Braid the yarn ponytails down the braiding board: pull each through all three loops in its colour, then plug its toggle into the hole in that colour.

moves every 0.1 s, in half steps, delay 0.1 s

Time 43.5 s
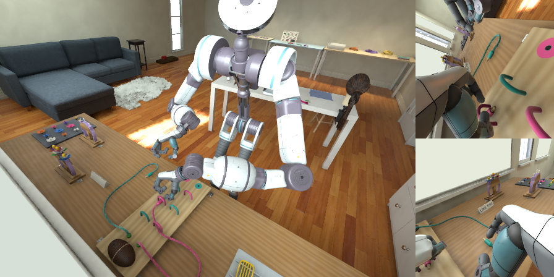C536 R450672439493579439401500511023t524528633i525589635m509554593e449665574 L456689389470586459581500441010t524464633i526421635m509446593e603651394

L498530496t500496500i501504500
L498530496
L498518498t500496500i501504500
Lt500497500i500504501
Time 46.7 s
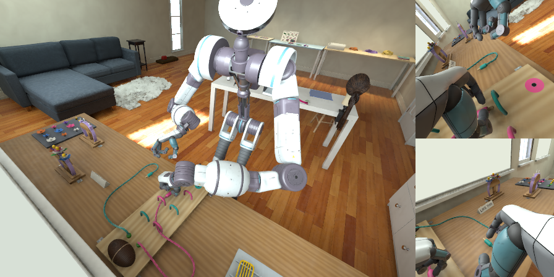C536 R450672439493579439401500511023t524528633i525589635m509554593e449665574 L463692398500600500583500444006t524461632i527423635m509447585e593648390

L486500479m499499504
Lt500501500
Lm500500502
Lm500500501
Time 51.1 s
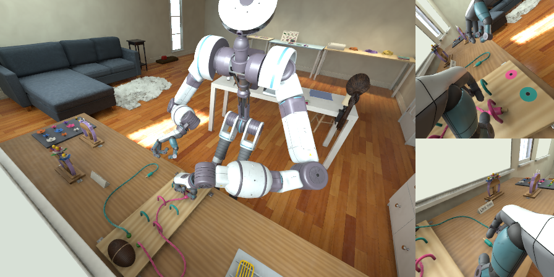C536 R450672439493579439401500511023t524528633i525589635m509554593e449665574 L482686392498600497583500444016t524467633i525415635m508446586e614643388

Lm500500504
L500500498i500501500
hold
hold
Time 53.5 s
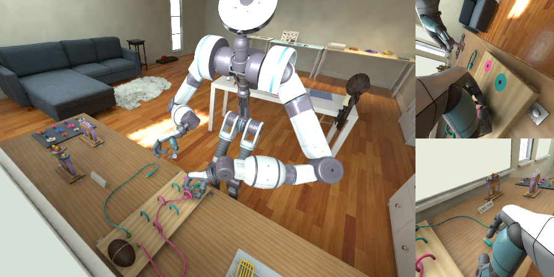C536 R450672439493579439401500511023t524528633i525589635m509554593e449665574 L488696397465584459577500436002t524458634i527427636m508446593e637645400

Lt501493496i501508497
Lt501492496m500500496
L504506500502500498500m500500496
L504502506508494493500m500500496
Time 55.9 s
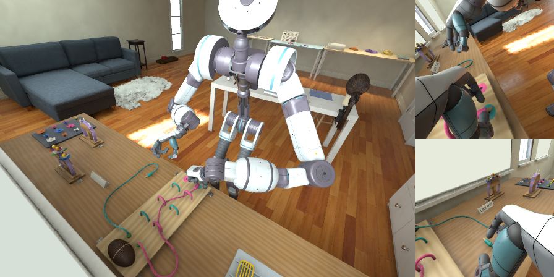C536 R450672439493579439401500511023t524528633i525589635m509554593e449665574 L497692412508599513583500444013t524465633i526419635m509445585e623646393

L487500481521500484500
L493500490511500491500
Lm500500501
hold
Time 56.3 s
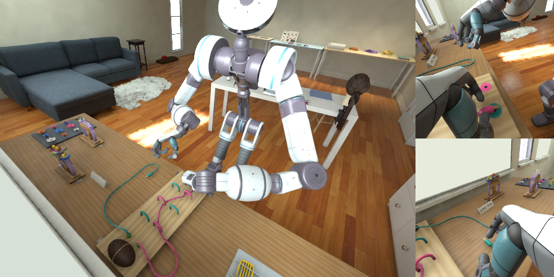C536 R450672439493579439401500511023t524528633i525589635m509554593e449665574 L494692409519594528583500444014t524466633i526417635m509445592e614646391

hold
hold
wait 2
L500502500
hold
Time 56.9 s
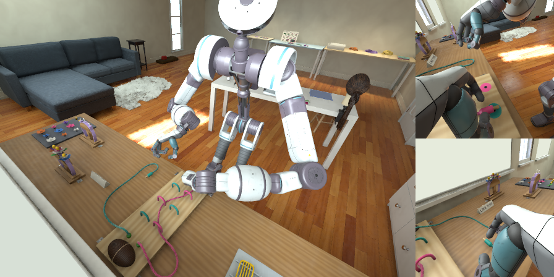C536 R450672439493579439401500511023t524528633i525589635m509554593e449665574 L495692409519594528583500445014t524466633i526417636m509446592e615646391

hold
hold
L500506500506502496500
L500514500511502491500
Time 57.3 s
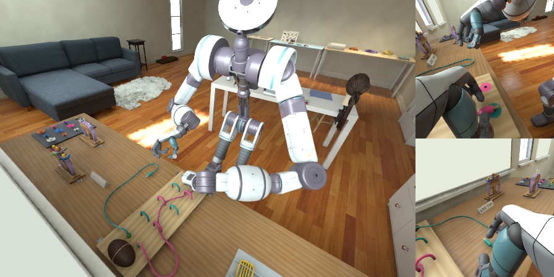C536 R450672439493579439401500511023t524528633i525589635m509554593e449665574 L495692409519594528583500444014t524466633i526417636m509446592e614646391

L500520500513502491500
L500520500510500493500t500498500i500502500
L500520502506500496500t500495500i500505500
L500518500i500505500
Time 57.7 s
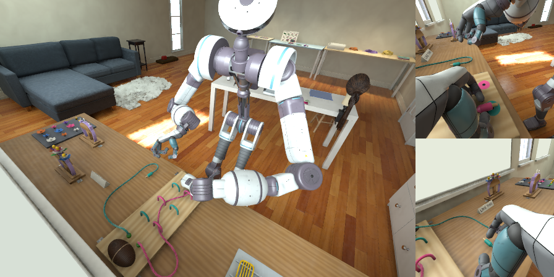C536 R450672439493579439401500511023t524528633i525589635m509554593e449665574 L495696409525590536583500444013t524465633i526418636m509446592e611648392

L500512500i501505500
Li501505500
Li501505500
Lt499498500i500505500
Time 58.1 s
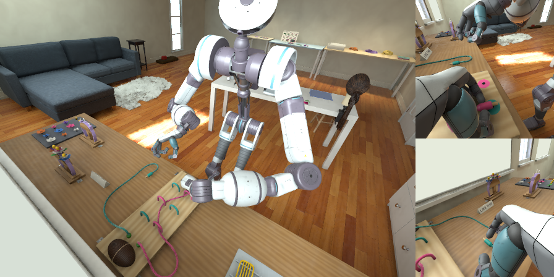C536 R450672439493579439401500511023t524528633i525589635m509554593e449665574 L495697409525590536583500444007t525462633i527425635m509446592e610648392

Lt499497500i500505500
Lt499501501i499500500
Lt499498500i500502499m500500499
L502506500t499495499i501505498m500500496
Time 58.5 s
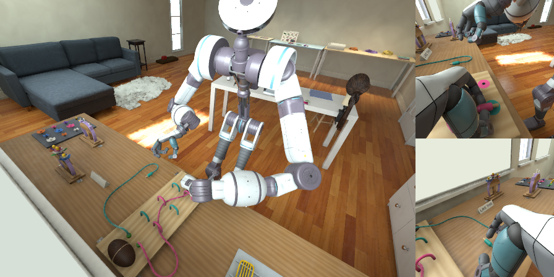C536 R450672439493579439401500511023t524528633i525589635m509554593e449665574 L495697410525590536582500443005t526461632i527428635m509446592e610648392

L502492502t499493498i501507497
L504476502498500502500m500500496
L512466497490500507500t500494498i501506498m500500496
L521468490481500513500t500497499i500504499m500500496
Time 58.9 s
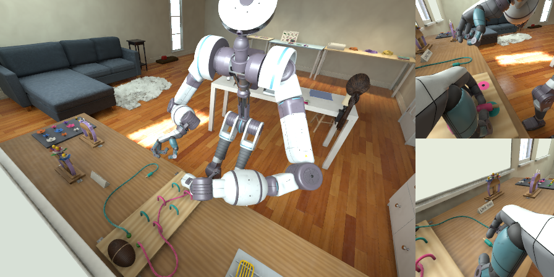C536 R450672439493579439401500511023t524528633i525589635m509554593e449665574 L495694410524591535582500443003t524460632i527429635m509446588e611648392

L531478484470500522500i500503499m500500496
L540484477462500527500m500500496
L544486475458500529500
L544486475456500531500
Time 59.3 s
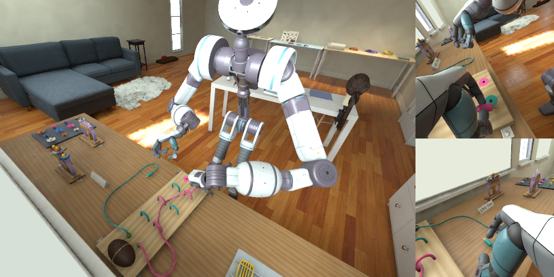C536 R450672439493579439401500511023t524528633i525589635m509554593e449665574 L502690404509599511583499444004t524461633i527429635m509445583e625643392

L544490475456500533500
L546492470456498533500
L550496468456498531500
L553500464454500532500t501496499i501504498m500499499
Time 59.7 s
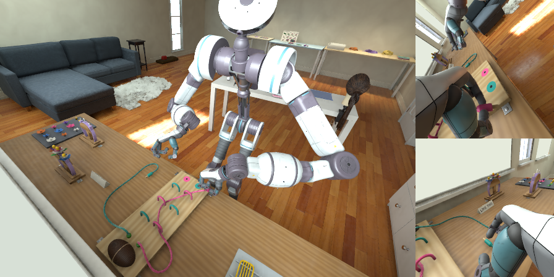C536 R450672439493579439401500511023t524528633i525589635m509554593e449665574 L510688397485597479583500444004t524461633i527429635m509445582e647635397

L555504464454500532500t501495499i501505498m500499498
L555506462454500532500t501494498i501506497m500499498
L555508462456500529500m500500498e583438538
L553510462458500529500t501493497i501507496e569446537
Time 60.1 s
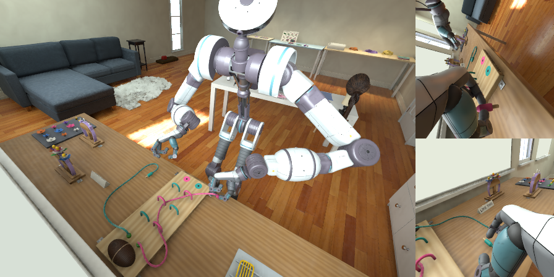C536 R450672439493579439401500511023t524528633i525589635m509554593e449665574 L521687388466579449583500444004t524460633i527429635m509444580e668624406

L544508469464500525500m500500499e556474546
L536508477473500520500t501492498
L523504484483500511500
Lt500493498i501507497
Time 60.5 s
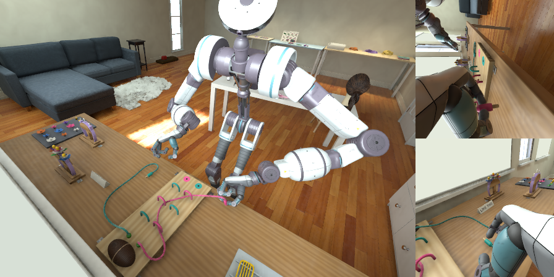C536 R450672439493579439401500511023t524528633i525589635m509554593e449665574 L530687381454558433582500443003t524460633i527429635m509444579e681617414

hold
L498502498500498500500t501496498i501504498
L500502500t501497499m500500501
hold
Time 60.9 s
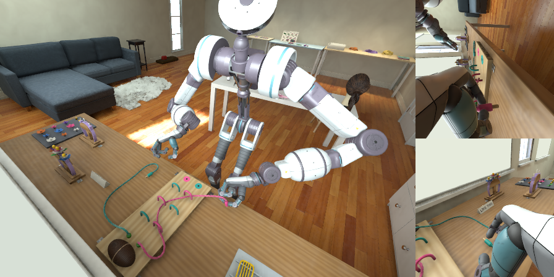C536 R450672439493579439401500511023t524528633i525589635m509554593e449665574 L530687380454556432583500444004t524460633i527429635m509444579e682618417

Lm500500502
Ri500499500 Li500504498
R492510501504508498500t500504500i500496500
R482524501508518497500
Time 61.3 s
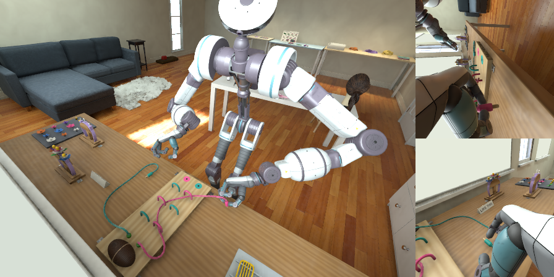C536 R450672439493579439401500512023t524528633i525588635m509554593e449665574 L530688380454556432583500444004t524461634i527429635m509444581e682618417

R474534500512526495500t500501500i500499500m500500499
R468540498516530495500t501508498i501492497m500500497e528530448
R466544499518534495500t500499500i500498500m500500499e528528442
R464544501518534495500t500501500i500498500
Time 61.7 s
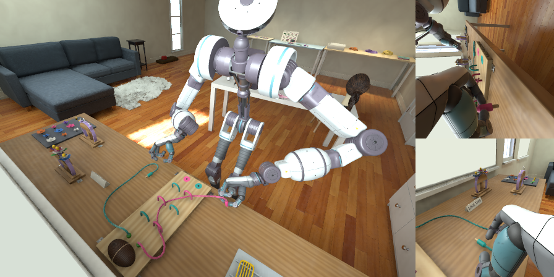C536 R444680439485584449405502531014t524534632i526582633m509554592e455670567 L530688381454557432583500444004t524461634i527429635m509444581e682618417

R464542501517534493500t500508498i501492498m500500499e554534442
R466544501517534493500t500500501i500502501m500500501e582544440
R472538500516530495500e586540441
R476532500514526497500i499506502e572530446
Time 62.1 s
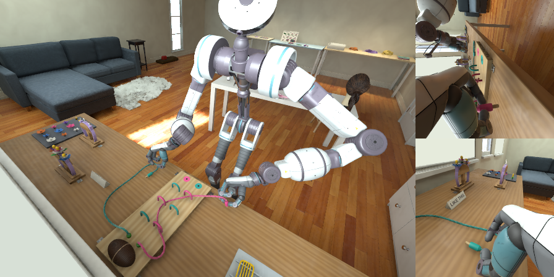C536 R436690440479591464416502554010t524537632i526580634m509554592e466677555 L530688381454557432583500444004t524461634i527429635m509444581e682618417

R484522499508518499500e545516464
Re519506485
hold
R500500502
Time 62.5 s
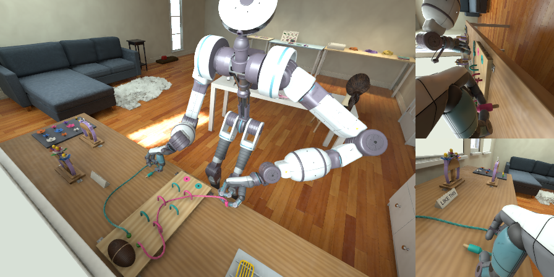C536 R433693440477593470422500562016t524533633i526584635m509554593e476681547 L530688380454557432583500444004t524461634i527429635m509444581e682618417

R500500500
R496508496e510502495
R491518491e521506490
R491524489e533508487
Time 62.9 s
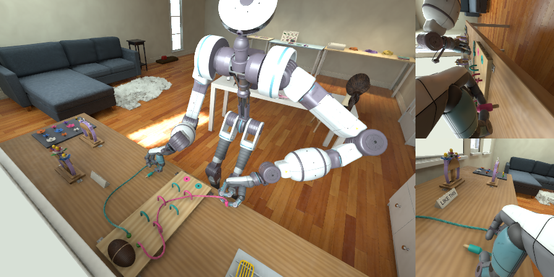C536 R432695440477593471422500562016t524533633i526584635m509554593e477681547 L530688380454557432583500444004t524461634i527429635m509444581e682618417

R491524489e529506490
R493524490500502502500e516502495
R496522496t500501500i500499500
R498520498500500500500t500504500i500496500
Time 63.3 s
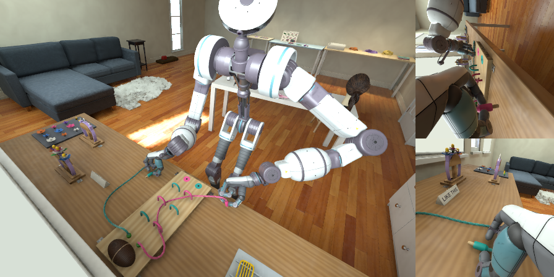C536 R431700438476593471422500563016t524533633i526584635m509554593e482683545 L530687380454556432583500444004t524461634i527429635m509444581e682618417

R500518498t500505500i501495500
R500512498i501495500
Ri501495500
Ri500496501
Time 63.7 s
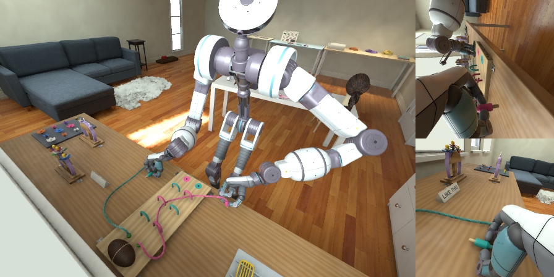C536 R431702437477593471422500562009t525537633i527578635m509554593e483683545 L530688381454556432583500444004t524461634i527429635m509444581e682618417

Ri500496501
Rt499502501i500495501
Rt499503501i500495500
Rt499504501i500495500
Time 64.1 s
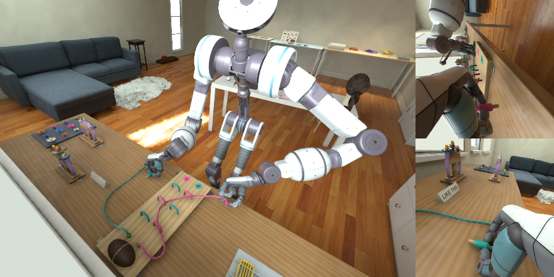C536 R431702438476593471422500563005t525538633i527573636m509554593e483683545 L530688381454556432583500444004t524461634i527429635m509444581e682618417

Rt499500500i500499499
Rt500502499i501498498m500500498
Rt500504498i501496497m500499496
hold
